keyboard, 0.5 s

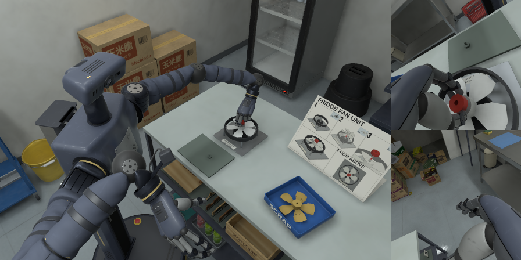R 0 642 353, 73 66 18, 10 16 -98, 96, tips 15 -12 123, 21 106 124, 4 106 125, -13 107 122, -28 104 102. L 199 1055 1153, 0 100 0, 53 0 85, 25, tips 14 -26 124, 24 -65 125, 7 -67 125, -10 -43 55, -22 -42 51. Base. Camera 1961, -3 69 72, 100 4 0

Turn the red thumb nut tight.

L> w1 q56 z15 thumb 0 7 0 index -1 -11 0 middle 0 -10 -1 ring 0 0 1
